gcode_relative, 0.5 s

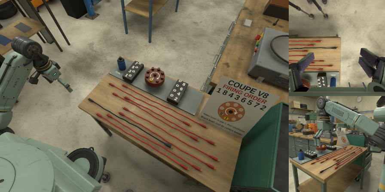R 445 371 256, 0 0 -100, 0 100 0, 120. Base. Camera 320 -214 851, 42 27 -86, 53 -85 -1

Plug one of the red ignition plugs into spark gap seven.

G91 G1 X0.0 Y-0.1 Z-51.8
